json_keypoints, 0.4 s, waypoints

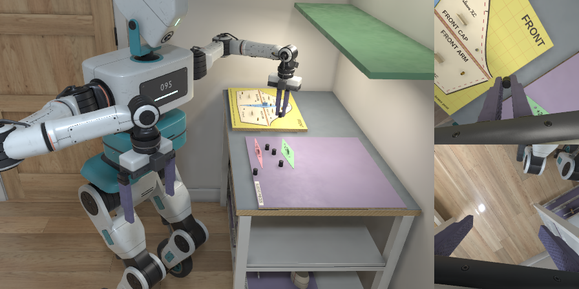R 349 -269 167, 0 0 -100, 0 100 0, 128. L 253 573 88, 0 -1 -100, 98 21 0, 15. Base. Camera 942 -781 795, -52 69 -51, 79 62 3
{"right": {"points": [349.0, -268.9, 286.8, 348.9, -342.8, 166.7, 349.1, -194.8, 166.8]}, "left": {"points": [253.1, 573.6, 207.5, 270.5, 576.2, 87.5, 236.0, 568.9, 87.5]}, "base": [0.0, 0.0, 0.000]}

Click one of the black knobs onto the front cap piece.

{"left": {"points": [190.6, 699.8, 199.7, 200.5, 701.8, 79.7, 181.0, 697.7, 79.7]}, "base": [0.0, -0.1, 0.000]}
